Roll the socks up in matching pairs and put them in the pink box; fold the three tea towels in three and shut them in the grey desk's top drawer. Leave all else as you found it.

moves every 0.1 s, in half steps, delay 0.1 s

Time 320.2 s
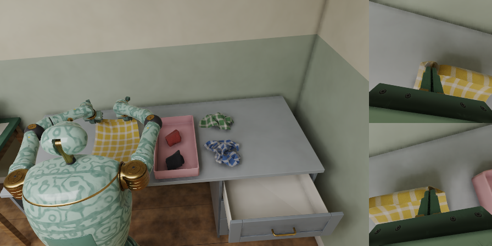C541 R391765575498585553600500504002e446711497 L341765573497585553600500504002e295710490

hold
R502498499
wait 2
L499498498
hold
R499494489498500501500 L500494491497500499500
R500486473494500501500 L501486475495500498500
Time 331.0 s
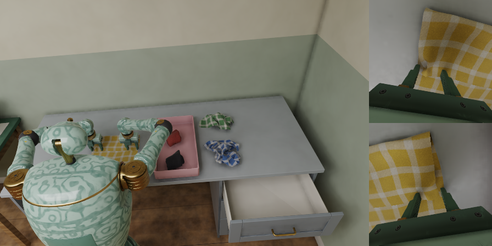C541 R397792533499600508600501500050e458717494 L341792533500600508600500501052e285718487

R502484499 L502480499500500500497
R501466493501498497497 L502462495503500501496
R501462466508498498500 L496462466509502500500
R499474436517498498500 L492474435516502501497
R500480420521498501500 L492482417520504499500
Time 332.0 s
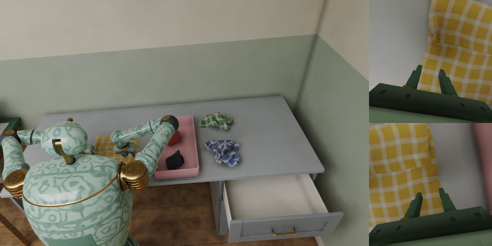C541 R398782507500595531600500503042e467708490 L339781507501595531600500496042e270709479

R504524424 L499524422512502501500
R505556435504500500497 L504556433504500500497
R505558457 L505558457
R501536479 L504536480
R499514494 L501516493
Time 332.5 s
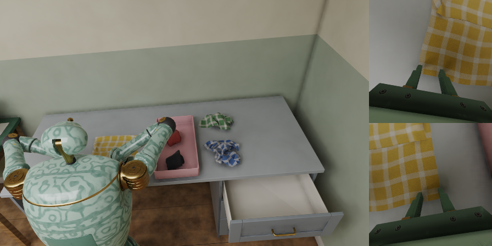C541 R398791492499592538600499504039e463713492 L339790492502592538600500495042e270716479

R501504497
hold
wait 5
R500502500
R501502502 L498500501
hold
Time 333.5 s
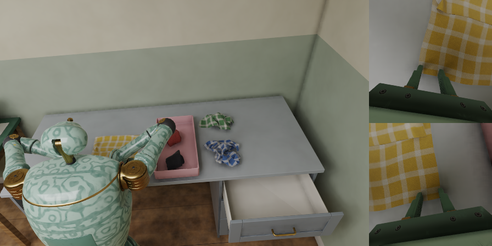C541 R398792492499593538600499504039e463714492 L339791491502593538600500495039e270717479

L500500500
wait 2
R500502500 L500500500
R500504500 L501502502
hold
R500504500499500498496 L500502500500500500496
R498504501 L503502501
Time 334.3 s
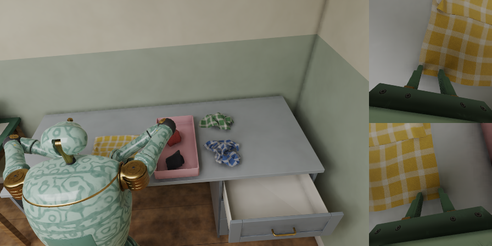C541 R398792492499593538600499504039e463714492 L339792492502593538600500495039e270717479

R496504502499500498495 L504502500500500500493
R496504500 L504502500
R496504500500500500495 L504502500500500500494
R496504500 L506504499
R496504500500500500495 L506504499500500500495
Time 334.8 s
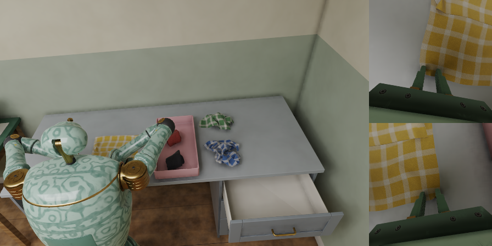C541 R397792492499593538600499504025e462714493 L340792492502592538600500495025e271717479

R493506499 L506504499
R493504499499500498495 L506504499498500501495
R495504498 L506504499
R496506500500500500495 L506504499500500500495
R494506501 L506504499
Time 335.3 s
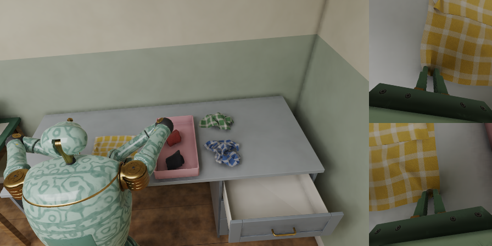C541 R396792492500593538600499504010e460714494 L341792492502593538600500495010e273717481

R494504501500500500497 L506504499500500500497
R493504499 L506504499
R495504498498500501495 L504504500497500499495
R494504501 L506504499
R494504501 L506504499500500500500
